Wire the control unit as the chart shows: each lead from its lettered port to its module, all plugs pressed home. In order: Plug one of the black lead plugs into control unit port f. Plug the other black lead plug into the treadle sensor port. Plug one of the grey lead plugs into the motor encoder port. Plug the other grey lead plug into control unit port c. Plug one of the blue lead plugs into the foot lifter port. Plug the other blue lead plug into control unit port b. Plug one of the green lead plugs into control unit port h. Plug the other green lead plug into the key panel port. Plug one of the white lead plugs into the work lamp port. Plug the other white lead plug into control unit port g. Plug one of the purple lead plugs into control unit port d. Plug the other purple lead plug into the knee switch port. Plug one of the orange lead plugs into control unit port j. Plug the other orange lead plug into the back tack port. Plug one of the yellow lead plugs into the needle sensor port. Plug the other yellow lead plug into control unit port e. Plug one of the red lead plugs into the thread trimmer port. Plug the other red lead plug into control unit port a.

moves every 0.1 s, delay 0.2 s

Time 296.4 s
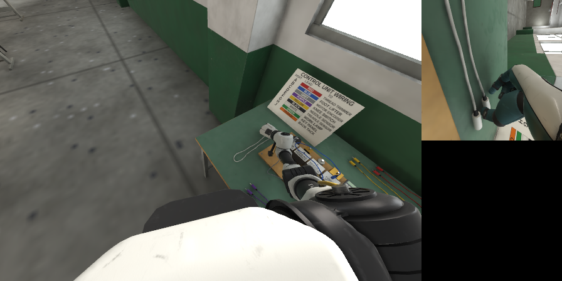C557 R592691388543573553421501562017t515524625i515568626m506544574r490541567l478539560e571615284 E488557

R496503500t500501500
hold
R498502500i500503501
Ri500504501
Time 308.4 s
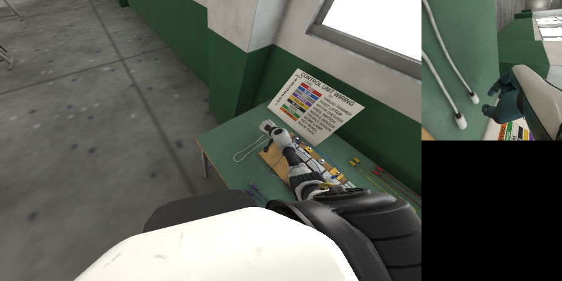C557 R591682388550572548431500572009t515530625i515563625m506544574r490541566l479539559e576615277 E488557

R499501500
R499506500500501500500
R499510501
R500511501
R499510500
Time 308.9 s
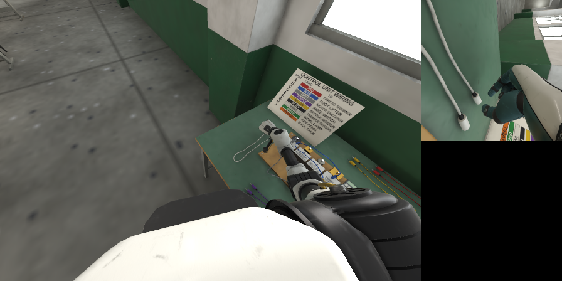C557 R591685388550572548431500573009t515530625i515563625m506544574r490541566l479539559e573616279 E488557

R499509498
R499506499
R499504499
R499501499
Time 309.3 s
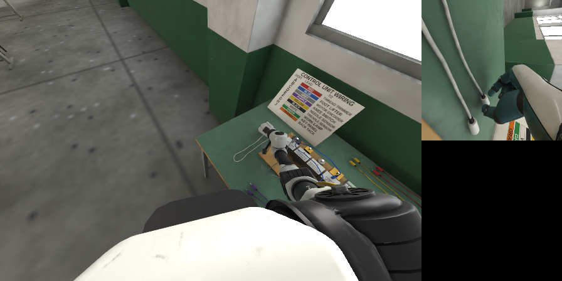C557 R591690389550572548431500573009t515530625i515563625m506544574r490541566l479539559e569617282 E488557

hold
Rt501501500
hold
hold
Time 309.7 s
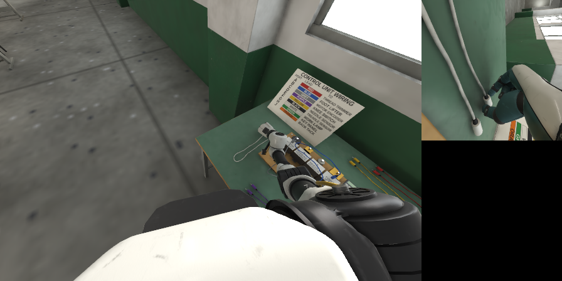C557 R591691389551572548431500573009t514530625i515563625m506544574r490541566l479539559e568617283 E488557

Rt501506500i501495500
R499499499
Rt501507500i501494500
Rt501506500i501493500
Rt501504499i501495499
R500500498t501510496i502490496m500500498r500500498l500500499
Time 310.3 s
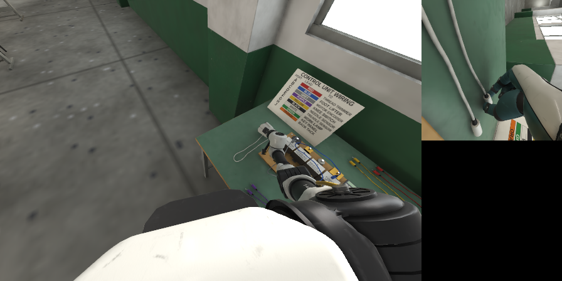C557 R591690389551572548431500573003t515534625i515560626m506544574r490541566l479539559e568617283 E488557

Rt502516493i503484493m500500497r500500497l501500497
Rt502517494i503482493m500500497
Rm500500497r500500497l501501497
Rm500500497r500500497l500500497
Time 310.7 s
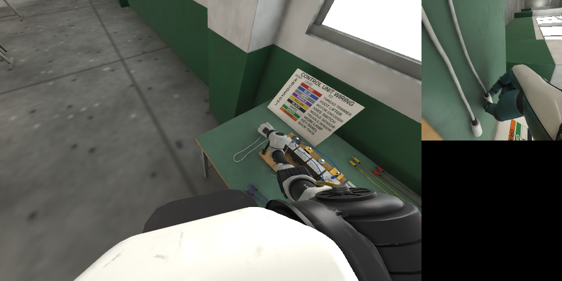C557 R591691389550572548431499573000t515537624i516560626m507544572r490541563l479539557e568617283 E488557

Rm500500497
Rm500500497r500500497l500500498
hold
Rm500500497r500501497l500501498
R500498498
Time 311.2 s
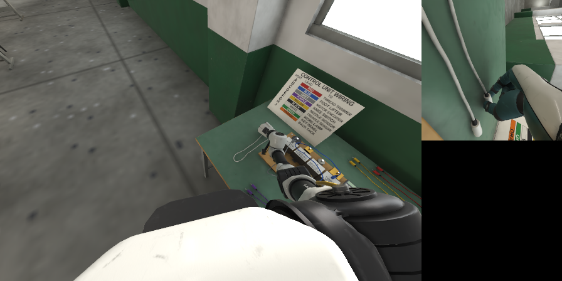C557 R591691389550572548431499573000t515537624i515560626m507544568r490540559l479539554e568617283 E488557

Rm500500497
R500497498m500500497r499501498l500501499
R499495499t501513495i503484494
R499492501t501512496i503485495m500501498l500501499
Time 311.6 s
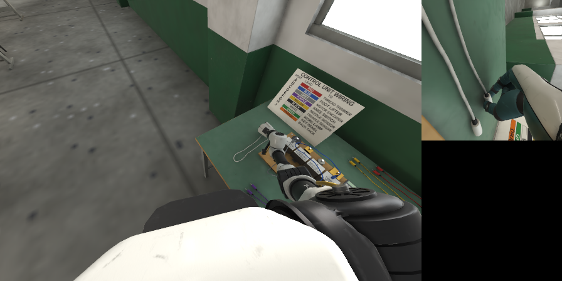C557 R591691389551572548431500573001t515537624i516560626m507544564r490542557l479540552e568617283 E488557

R499486504501499501500t500507498i501490497r500501499l500501499
R500479506502499501500t500507498i501491497r500501500l500501500
R500469509503498501500m500500501
R500458513505497500500
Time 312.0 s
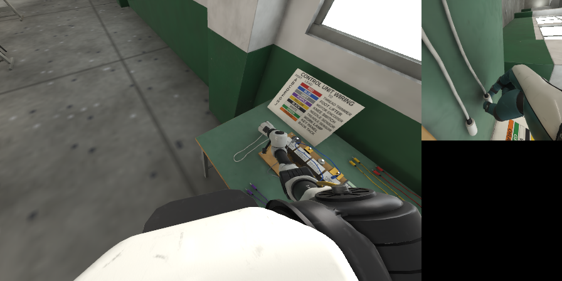C557 R591686390550572549431498572002t515535624i516560626m507545562r490543556l478542551e571616282 E488557

R499451516506495500500i501492498m500499501
R498447517507494499500
R497445518507494499500
R496445517508494499500t501508498l501499501
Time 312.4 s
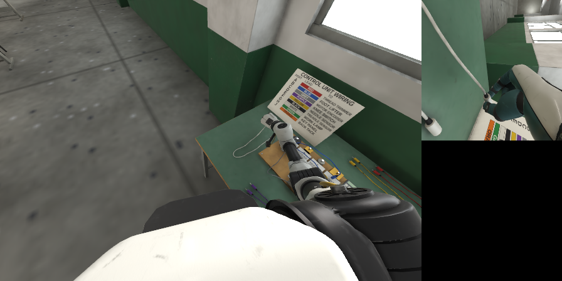C557 R591669397547567557427493568002t515535624i516560626m507545563r490543556l478542551e578613280 E488557

R495445517508493499500
R494445516508493498500
R493443515509493498500
R493445513509492498500
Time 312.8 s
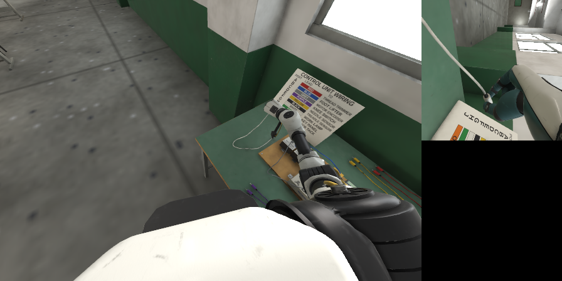C557 R590647405543560568421488560002t515535625i516560626m507544563r490543556l478541552e584608282 E488557

R492444511509492498500
R491444510509492497500
R491444508510492497500
R491444507510491497500
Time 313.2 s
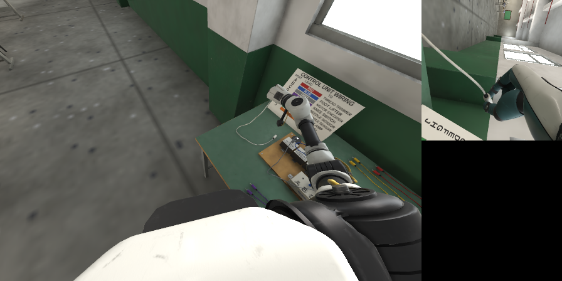C557 R587625410537549579415484549002t515535625i516560626m507544563r490543556l478541552e588604284 E488557

R490443505510491497500
R490444502510491497500
R490445501509492497500
R490445501508493499500
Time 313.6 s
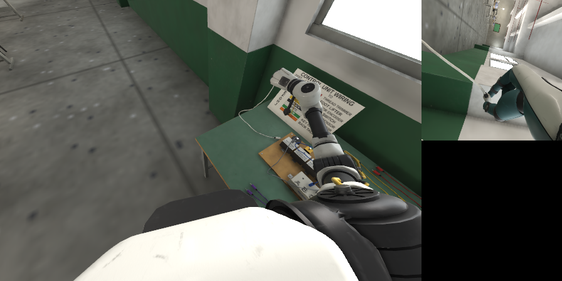C557 R583603413528536589408482536002t515535625i516560626m507544563r490543556l478541552e591599286 E488557

R491448502507494500500
R491456502507495502500
R492465501506497503500
R494474500505498502500
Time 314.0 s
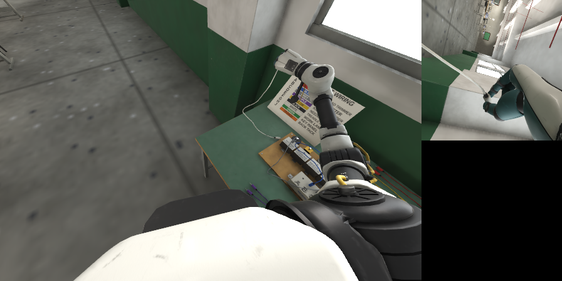C557 R579583414520527594406479526002t515535625i516560626m507544563r490543556l478541552e593594289 E488557

R496481499504499501500
R497490499
hold
hold
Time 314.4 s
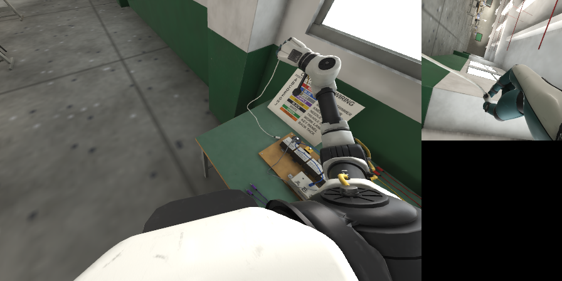C557 R578575415518522596406476523002t515535625i516560626m507544563r490543556l478541552e593593291 E488557

hold
hold
hold
R499499498
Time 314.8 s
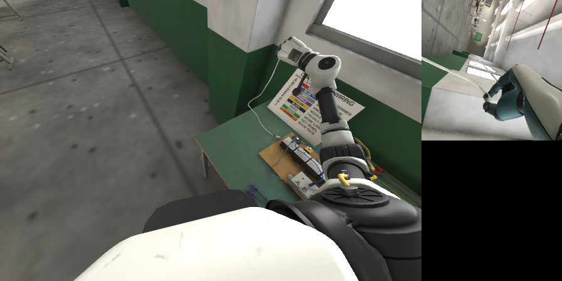C557 R578575415518522596406476523002t515535625i516560626m507544563r490543556l478541552e593593291 E488557

hold
hold
hold
hold
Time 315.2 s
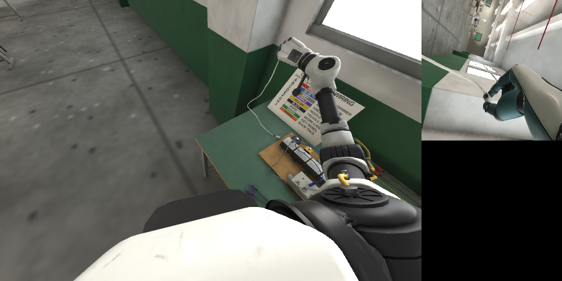C557 R578576415518522596406476523002t515535625i516560626m507544563r490543556l478541552e593593291 E488557

B497499500
B488496500
B477492500
B467488500
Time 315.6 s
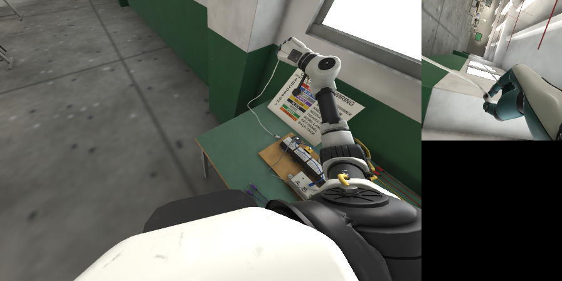C558 R578576414518522596406476523002t515535625i516560626m507544563r490543556l478541552e594593289 E488557

B459485500
B454483500
B453483501
B456484501
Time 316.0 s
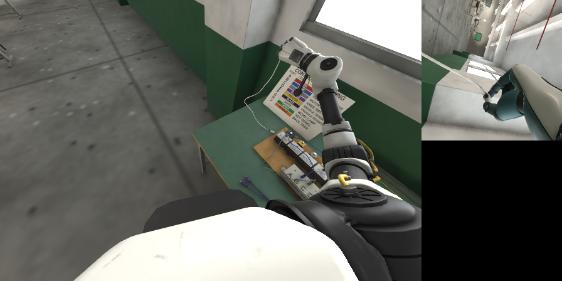C557 R578575414518522596406476523002t515535625i516560626m507544563r490543556l478541552e594593289 E488557

B462487500
B471490500
B482494500
hold
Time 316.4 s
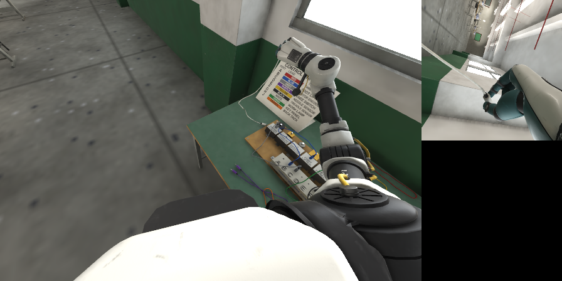C557 R577575415518522596406475523002t515535625i516560626m507544563r490543556l478541552e592594292 E488557

hold
hold
hold
hold
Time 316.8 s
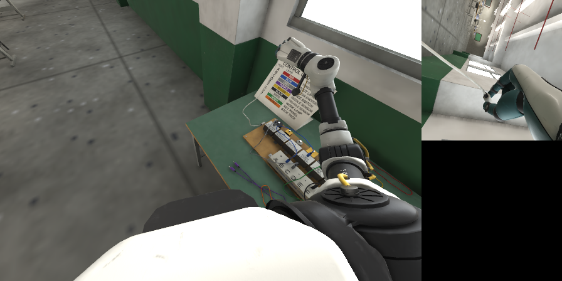C557 R577576415518522596406476523002t515535625i516560626m507544563r490543556l478541552e593594291 E488557

hold
hold
hold
hold
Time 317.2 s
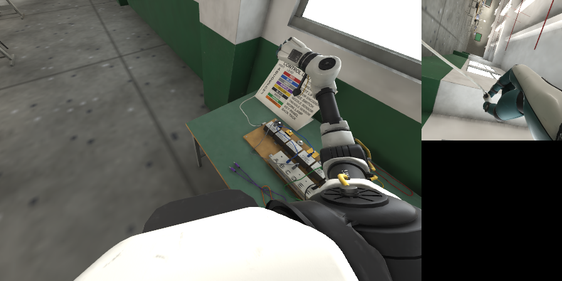C557 R578576415518522596406476523002t515535625i516560626m507544563r490543556l478541552e593593291 E488557

hold
hold
hold
hold
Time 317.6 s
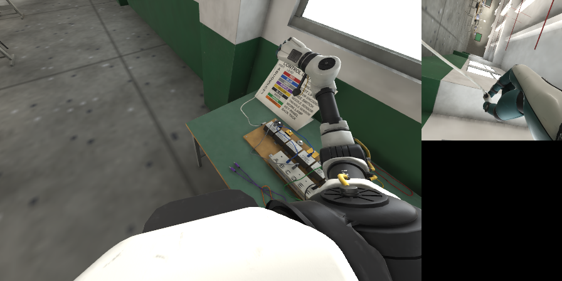C557 R578576415518522596406476523002t515535625i516560626m507544563r490543556l478541552e593593290 E488557

R496487500501498499500
R491476501502496498500
R487463502503493497500
R484457502504492496500
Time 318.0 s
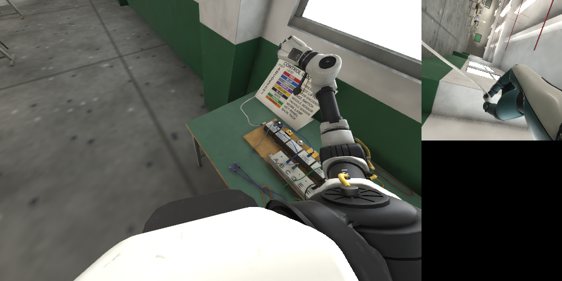C557 R576571415516521597405476520002t515535625i516560626m507544563r490543556l478541552e592592292 E488557

R483448500504491495500
R483445498504490494500
R485442496504490493500i502490497
R485443494504490493500
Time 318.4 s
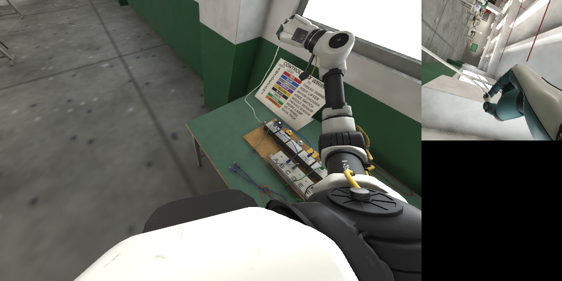C557 R569550416503514599402483505002t515535625i516560626m507544563r490543556l478541552e590585301 E488557

R486443491504490492500
R485442488503490492500i501492497
R486443486502490491500i501491497
R485443485501489491500i501492497
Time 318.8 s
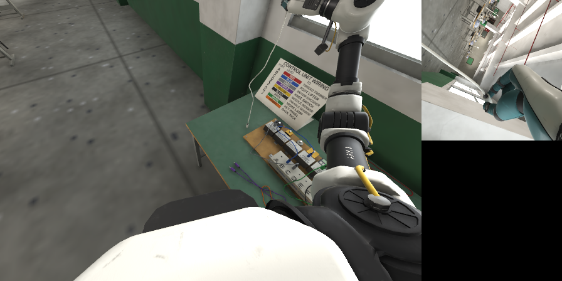C557 R564530413492510599400493493002t515535625i516559626m507544563r490543556l478541552e586573310 E488557

R485445487502489490500t501509497i501491497
R484446489502490490500t501508497i501492497
R485453491503491491500
R486459492503492493500
